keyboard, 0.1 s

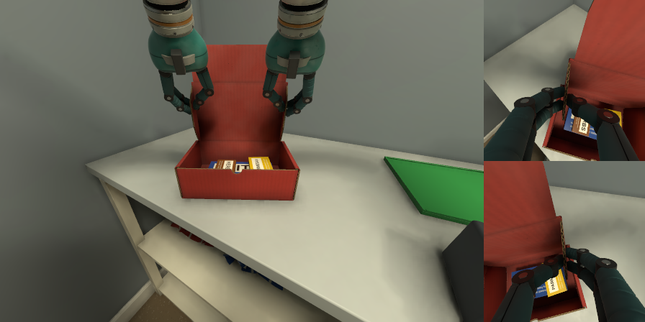R 95 61 372, 11 81 57, 97 3 -23, 0, tips 0 -6 145, 12 7 146, -12 8 146. L -112 58 380, -10 81 58, 98 -2 19, 0, tips 0 8 144, 12 -5 146, -12 -6 146. Base. Head 0 28. Camera 1064, 0 47 88, 100 0 0

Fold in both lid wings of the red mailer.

R> d1 f4 s7 q1 j2 thumb 0 -3 3 index 0 1 1 middle 0 1 1 L> a1 f4 s6 e1 l1 thumb 0 2 3 index 0 -1 1 middle 0 -2 1
